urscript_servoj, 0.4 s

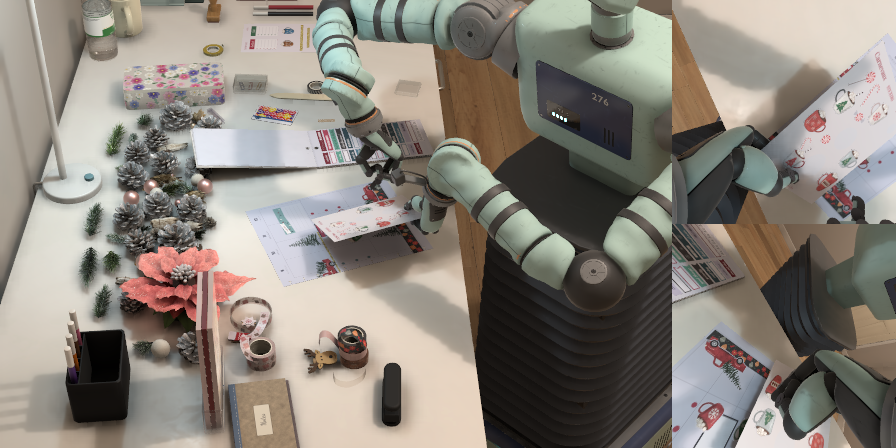R joints 23 78 -10 135 132 -102 -57, 343 -268 83, 33 -2 -94, -70 66 -26, 0, tips 18 37 68, 15 39 104, 5 37 63. L joints 75 12 -64 102 -141 96 -40, 337 -188 67, -29 -84 -46, -12 -45 89, 0, tips 14 -34 104, 18 -40 105, 4 -41 103. Torso joints 152. Camera 1504 784 1300, -55 -54 -64, -70 71 0
servoj([0.4067, 1.3549, -0.1800, 2.3521, 2.3061, -1.7864, -0.9989]) # right
rq_move(255) # right
set_thumb([0.018, 0.037, 0.068]) # right
set_index([0.015, 0.039, 0.104]) # right
set_middle([0.005, 0.037, 0.063]) # right
servoj([1.3154, 0.2073, -1.1158, 1.7818, -2.4569, 1.6687, -0.6940]) # left
rq_move(255) # left
set_thumb([0.014, -0.034, 0.104]) # left
set_index([0.018, -0.040, 0.105]) # left
set_middle([0.004, -0.041, 0.103]) # left
set_torso([0.152])

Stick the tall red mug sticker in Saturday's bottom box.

servoj([0.3570, 1.2527, -0.2002, 2.3614, 2.2127, -1.7509, -1.0389]) # right
set_index([0.015, 0.038, 0.104]) # right
servoj([1.3247, 0.2037, -1.2180, 1.7221, -2.4121, 1.5063, -0.6418]) # left
set_thumb([0.021, -0.067, 0.083]) # left
set_index([0.014, -0.013, 0.087]) # left
set_middle([0.005, -0.029, 0.095]) # left
